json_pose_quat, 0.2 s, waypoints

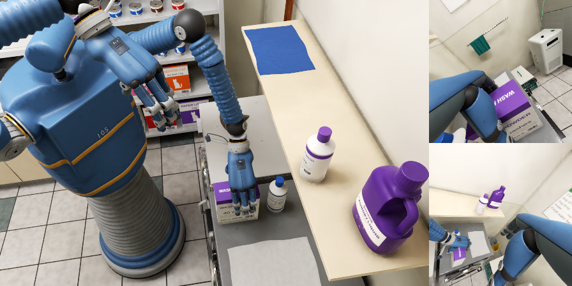R 509 7 1633, 0 0 -100, 100 0 0, 154, tips 26 -17 196, 37 167 199, 7 168 200, -22 168 194. L 676 195 1026, 0 0 -100, -71 71 0, 137, tips 27 7 198, 37 -156 200, 7 -156 200, -22 -157 194. Camera 1086 -393 2253, -42 48 -77, 80 60 -5
{"right": {"position": [0.509, 0.007, 1.633], "rotation": [0.000, -0.707, -0.707, 0.001], "gripper": 0.154, "thumb": [0.026, -0.017, 0.196], "index": [0.037, 0.167, 0.199], "middle": [0.007, 0.168, 0.200], "ring": [-0.022, 0.168, 0.194]}, "left": {"position": [0.676, 0.195, 1.026], "rotation": [0.001, -0.384, 0.924, -0.001], "gripper": 0.137, "thumb": [0.027, 0.007, 0.198], "index": [0.037, -0.156, 0.200], "middle": [0.007, -0.156, 0.200], "ring": [-0.022, -0.157, 0.194]}}

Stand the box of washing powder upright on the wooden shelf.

{"left": {"gripper": 0.125, "thumb": [0.027, 0.000, 0.198], "index": [0.037, -0.151, 0.200], "middle": [0.007, -0.151, 0.199], "ring": [-0.022, -0.152, 0.194]}}
